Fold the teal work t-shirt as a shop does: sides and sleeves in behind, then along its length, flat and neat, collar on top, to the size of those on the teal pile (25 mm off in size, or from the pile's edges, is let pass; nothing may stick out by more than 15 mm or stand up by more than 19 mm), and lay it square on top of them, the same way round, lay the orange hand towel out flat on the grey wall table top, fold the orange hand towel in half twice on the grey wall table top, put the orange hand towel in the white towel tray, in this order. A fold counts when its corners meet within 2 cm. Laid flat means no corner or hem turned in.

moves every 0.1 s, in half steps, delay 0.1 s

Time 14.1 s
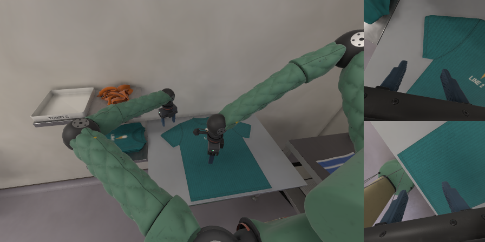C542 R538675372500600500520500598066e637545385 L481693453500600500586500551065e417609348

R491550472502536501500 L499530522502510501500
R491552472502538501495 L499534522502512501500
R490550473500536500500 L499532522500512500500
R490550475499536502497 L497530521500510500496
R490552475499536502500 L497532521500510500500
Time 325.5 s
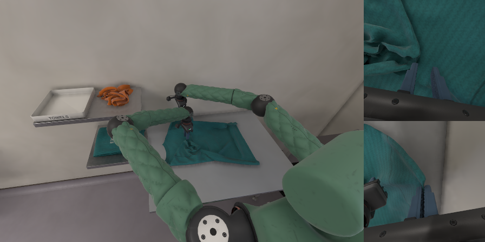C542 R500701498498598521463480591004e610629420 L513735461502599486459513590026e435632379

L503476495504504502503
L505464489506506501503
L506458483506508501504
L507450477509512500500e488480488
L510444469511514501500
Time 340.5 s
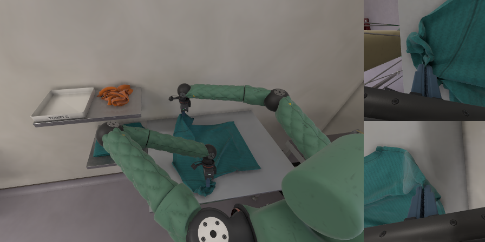C542 R506692476499599515487485598004e625622423 L542734366504591460504540591002e426634371

R498530537507492499500
R499536539507490499500
R498540541507490499500
R500542542509490500500
R501544540509490500500
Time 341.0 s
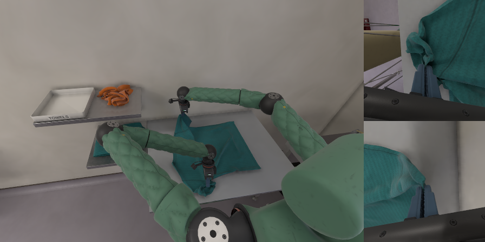C542 R505703487498598520479480596004e620629422 L542734366504591460504540591002e426634371

R500544538507490499500
R501546536507490499500e459538494
R501546536507490499500e460544492
R502546532507492499500e460546490
R502552529504492500500
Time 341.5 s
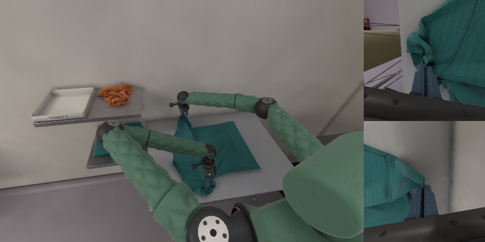C542 R504716497498597525470476592004e615637421 L542735366504591459504540591002e426634371

R502546532507490499500
R504556529507490499500
R501550527507492499500
R501550525507492499500
R502544519505494498500
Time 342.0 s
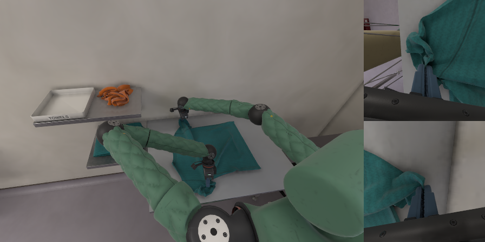C542 R504730505497595530463471588004e609646420 L542734366504591459504540591002e427633371

R504536515504494500500
R502524510504496500500
R505518504503496499510
R502508501503498499509
hold
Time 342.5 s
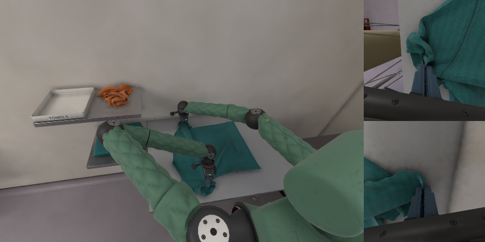C542 R504738508497595532459470586014e606650418 L542734366504591460504540591002e427633371

hold
hold
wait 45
R504496497500500500512
hold
hold
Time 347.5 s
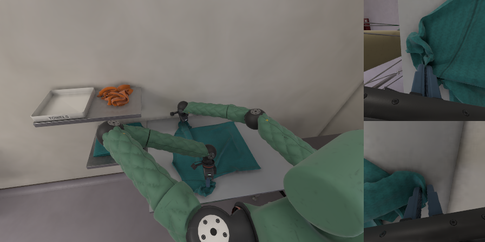C542 R504738508497595532459469586024e606650418 L542734366504591460504540591002e427633371

hold
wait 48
R501496498
R497494505506500501500
R494488513512498503500
R496476514513500502500
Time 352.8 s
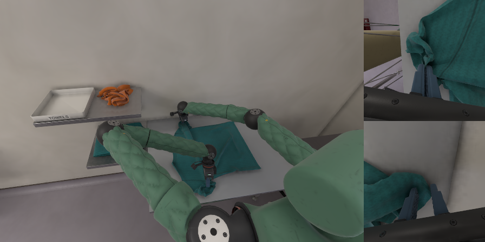C542 R503737510496593536459466585025e605650418 L542734366504591460504540591002e427633371

R498466510511500501500
R498474504506500501500
hold
hold
R504496497
R504494497
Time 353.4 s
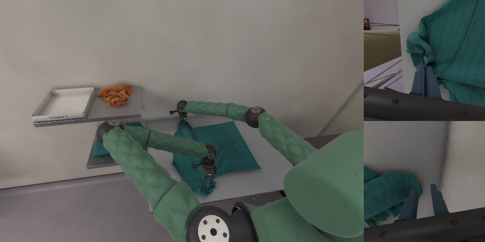C542 R503733512496591540460462583025e606647419 L542734366504591460504540591002e427633371

R507482494497504501500
R509470491495508502500
R516456481491514505500
R518446467490518506500
R523436451488522507500
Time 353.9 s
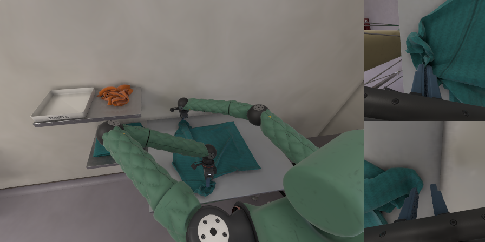C542 R505726508496593536469465588025e611642420 L542734366504591460504540591002e427633372

R526432439485526508500
R526442441485530508500
R519458449488534507500
R514468451490536506500
R514468447492536507497
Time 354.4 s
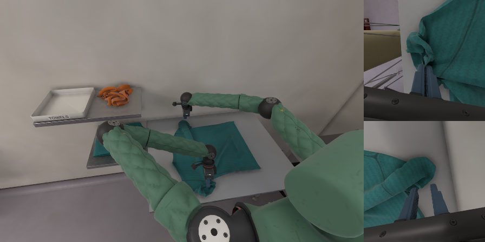C542 R510713494498597526497474596025e623634423 L542734366504591460504540591002e426633371

R518466442492536507500
R519464436492536507500
R521466432490536506500
R518470429490536506500
R518474429490536506500
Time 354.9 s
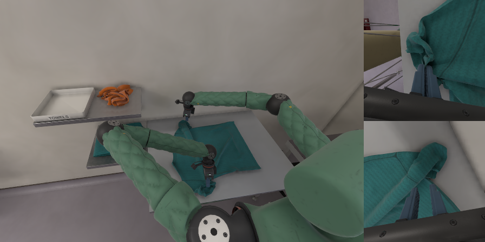C542 R515705478499598520531481593022e633628424 L542734366504591460504540591002e426633371

R515478430492536507500
R516484433492536507500
R515490430490536506497
R516494433491536505500
R515496436493536501500e504502500
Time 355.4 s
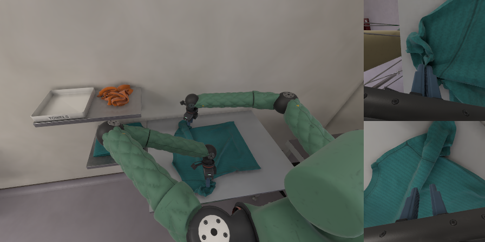C542 R518702461499599513560490579022e641627424 L542734366504591460504540591002e426633371

R513498435493536501500
R513498435493536501496
R516498434495536502500
R516496434495538502500 L503498499
R514496433492536503500
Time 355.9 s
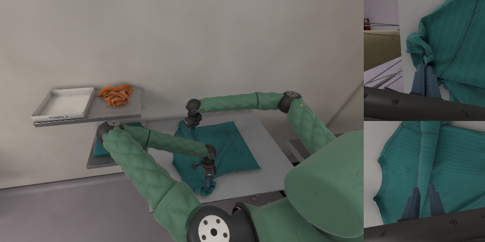C542 R521702444501600508584495555018e645626424 L542734366504591460504540591002e426633371

R512498433492536503500
R512498433493536501500
R514498433493536501500
R512496442495532502500
R511496450495528502497
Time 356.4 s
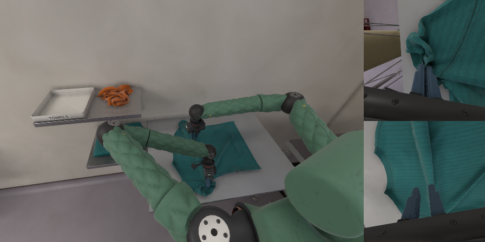C542 R524702427500600502597499526018e649627424 L542734366504591460504540591002e426633371

R507496461497520501500
R505498471497514501500
R503498484
hold
hold
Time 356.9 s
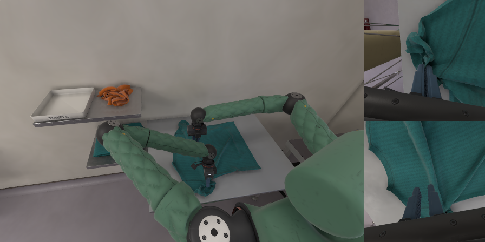C542 R525702421500600500599500515015e650628424 L542734366504591460504540591002e426633371

hold
R502496496
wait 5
R502498501
hold
hold
hold
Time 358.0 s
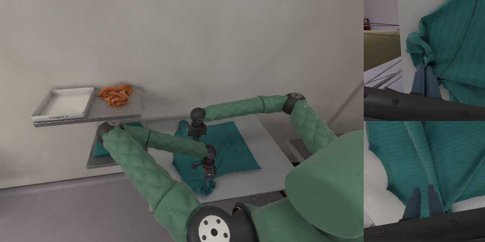C542 R525702422500600500599500515015e650628424 L542734366504591460504540591002e426633371

L501502498500500500510
L502508496500500500523
L503508495
L503506493
L503502493
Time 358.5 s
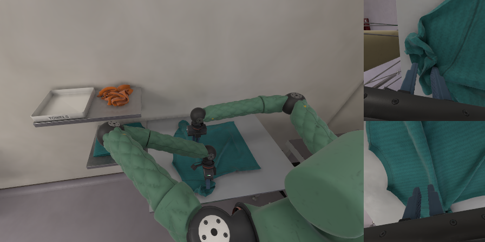C542 R525702422500600500599500515015e650628424 L542736366504591459504540591025e426634371

L503496495
L502482496
L502470496
L502476496
hold
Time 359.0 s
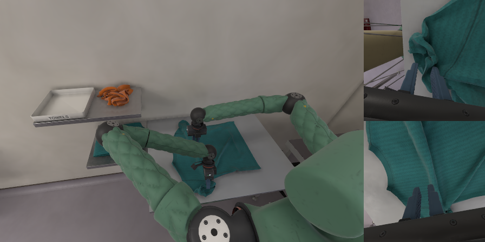C542 R525702421500600500599500515015e650628424 L542732365504591460504540591025e426633371

L504496497
hold
hold
R500498500500496500500 L503494499502500501500
R497498505500490500503 L503488499502498501500
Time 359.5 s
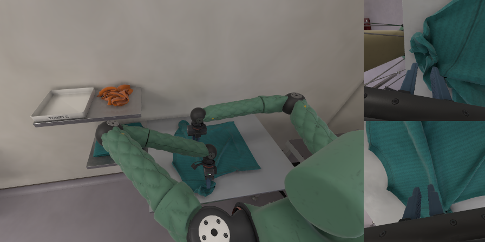C542 R525702422500600500599500516015e650628424 L542732365504591460504540592025e426632371

R494500513500484500500 L502482501504498502500
R490502517500480500505e482504500 L502478501505496503500
R484504524500474500500e475508501 L501470503505496503500e495476496
R478504532500468500508 L500466504507496503504
R477506535500466500500 L501462507509496504500
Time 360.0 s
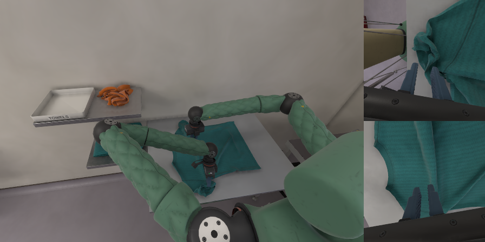C542 R521703428500600499593500536022e645628424 L542726366504593464500536593029e425627370

R477510535502466501507 L501466507510494502507
R476508533502466501500 L500466509512494503500
R474508532502466501506 L498468508512492503507
R471510533500466500500 L499468511514492504500
R470510535500468500504 L498468513514494504504
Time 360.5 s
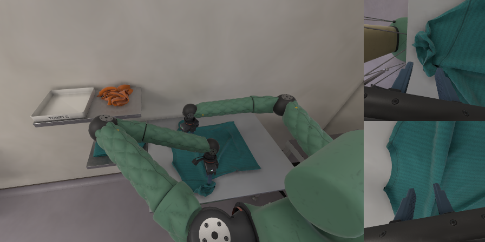C542 R513707437501600500577500563035e637632424 L541718369503597475493526596043e423621367

R474510532501472503500 L498470510512496503500
R476508526501476503500 L498474508510496502503
R483504521502482501500 L499480506506496501500
R487502514500486500500 L500486504504498502500
R495500506 L499490502504498502500
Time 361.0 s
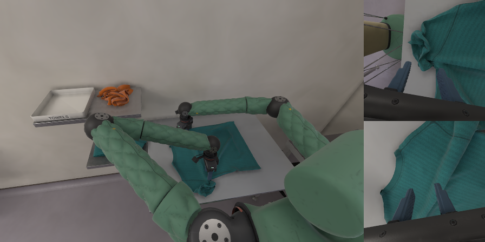C542 R507709444500600500563500578039e631634424 L540712371502598482490518598050e422617365

hold
R503496499502500501500
L504498497
R501498498500500500504 L503498499500500500503e496496498
R500500500500496500500 L496500505e496502494
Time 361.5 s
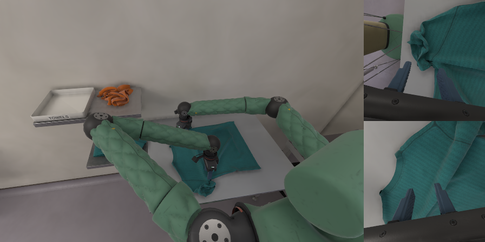C542 R507709445500600500562500578039e631634424 L540712372502599483489517598053e422616365

R497504501500490500509 L487502509502500501503e484506486
R494508504500484500500 L476506518504498502500e479508479
R488510506500480500509 L467508524504498500507
R486516507500472500500 L458514533506498501500
R483516508502468501508 L452514537506496501507
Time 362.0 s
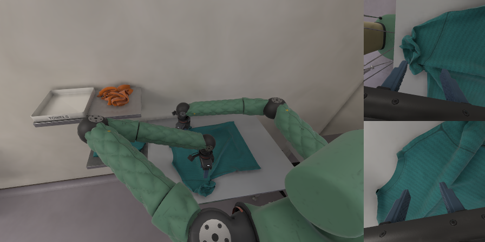C542 R504713446500600499549500587057e627636424 L533714377502599486488514598063e417617359

R484518510502464501500 L451516539507496503500
R485520508500462500509 L449516538507496503507
R487518509500464500500 L454514536508498502500e478508467
R488518507500464500508 L457514535508496502507
R488518507500464500500 L460514532508496502500
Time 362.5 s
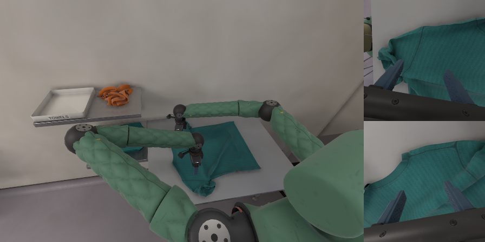C542 R500718449500600500518500598082e622640423 L519719388501600492484508598084e410619349

R488518506500464500509 L465516528508496502507
R491518505502464501500 L471516524508496502500
R494518504501464503505 L477516520508496502504
R494522504499468502500 L481520517508498502500
R494530504500476500500 L483528516505498503500
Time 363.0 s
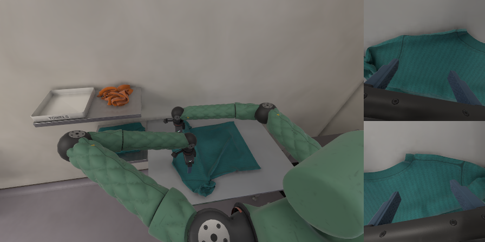C542 R497724451500600500486500599096e618644422 L512724394500600499481501598095e406622344

R494544504 L481544517e501518507
R496554505 L481556517e502524510
R498552504 L489554510e507526514
R501546498 L496544503e507524514
R501532498 L501532498e504520511
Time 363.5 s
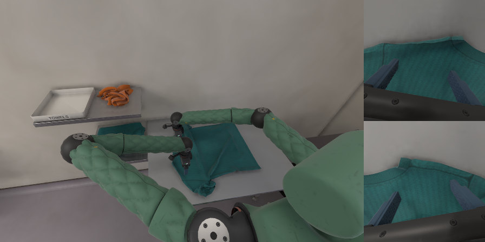C542 R495738452500600500481500598096e615651420 L507737398500600499480500598095e407627346

R502522496 L503522499e506516512
R502510496 L504512497e505512509
Le502504505
R503496499500498500500
hold
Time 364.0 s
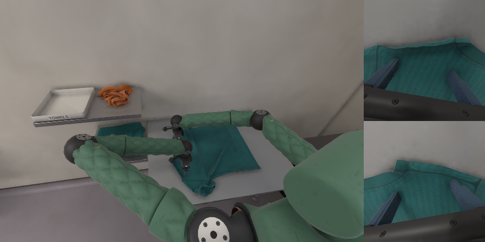C542 R495741452500600500480500598096e614653420 L508741398500600500480500598095e408629347

hold
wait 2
R498498499 L496498498
R494500499500502500500 L492500498
R487500498 L487500500500502500500
R482498500 L480498500
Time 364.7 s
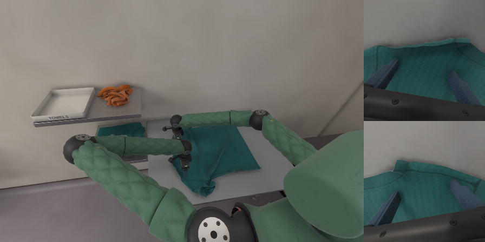C542 R494741452500600500481500598096e612654420 L506741398500600500481500598095e407629346

R475498501 L473498501e485518475
R471498502502502501500 L468500502e479528466
R468498502 L463500503500502500500e480526464
R469498501 L466498502e483514470
R471498502 L468498502e490502480
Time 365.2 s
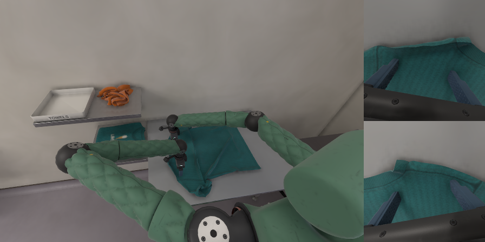C542 R487741453500600500482500598096e604655417 L498741399500600500482500598095e401633336

R470498503500502500500 L468498502
R469498501 L466498502
R471498502 L464498501
R471498502 L464498501500502500500
R471498502 L466498502
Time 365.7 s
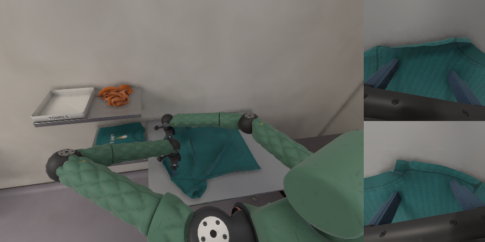C542 R479741454501600500483500598096e594655414 L489741400500600500482500598095e398633329

R469498501 L466498502
R471498502 L468498502
R471498502 L468498502
R472498502502502501500 L466498502
R474498499 L471498502e498500490
